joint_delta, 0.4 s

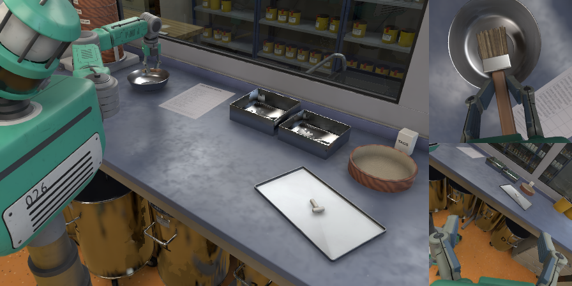R joints 154 84 27 132 -27 -39 98, 362 -236 236, 16 91 -37, 97 -7 25, 116. L joints 85 135 93 65 -97 -86 64, -163 925 113, -14 14 -98, 72 70 0, 22. Torso joints 346. Base. Camera 620 -475 736, -28 79 -54, 95 32 -1

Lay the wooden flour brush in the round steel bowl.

R498501499500499500498500 L504487489449489522470479 T501 B500500500
